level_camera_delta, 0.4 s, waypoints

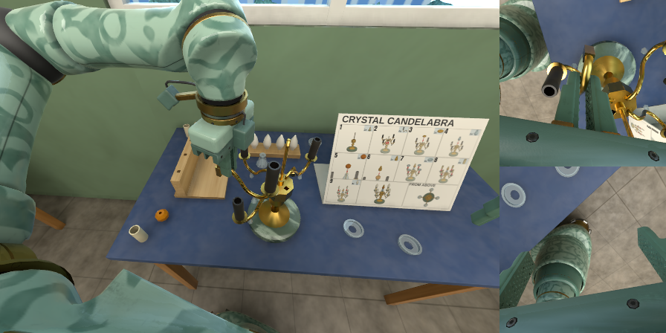R 436 284 110, 0 100 0, 84 0 -54, 110. L -41 268 239, -2 100 1, 47 0 88, 8. Base. Head 21 48. Camera 563, 0 74 67, 100 0 0

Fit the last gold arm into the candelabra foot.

R500500500500500500500 L595482494498519498492 B500500500
